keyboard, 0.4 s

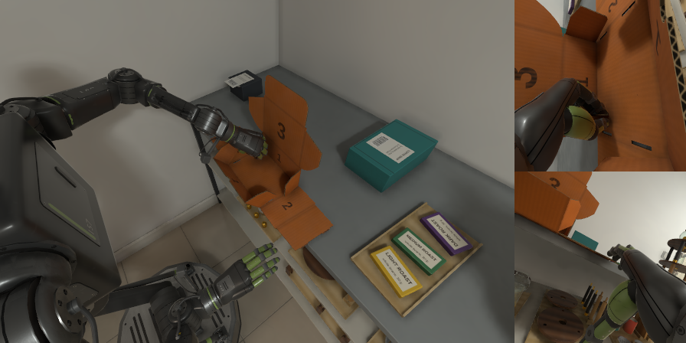R -44 669 243, 63 58 51, 57 -80 21, 96, tips 13 -33 110, 21 127 110, 4 127 111, -16 116 112, -31 106 100. L -44 590 585, 19 88 44, -91 -1 41, 0, tips 15 -39 124, 20 -51 123, 5 -52 125, -12 -51 121, -28 -51 109. Base. Camera 1428, -5 75 65, 100 7 0

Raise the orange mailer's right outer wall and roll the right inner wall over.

R> d9 f14 w2 i1 q2 l1 thumb 1 0 -1 ring 2 5 -3 little 2 5 -6 L> index 0 -1 1 little 0 1 0
